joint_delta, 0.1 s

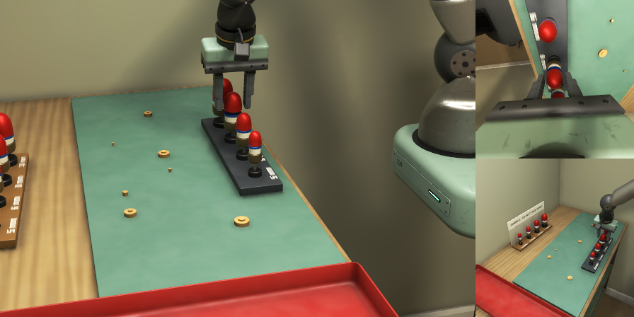R joints 34 15 29 122 -25 47 103, 440 -103 963, 0 -19 -98, 100 -3 0, 41. Torso joints 498. Camera 738 1160 1435, -22 -89 -41, -97 24 -1

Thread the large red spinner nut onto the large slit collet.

R500501500500500500500503
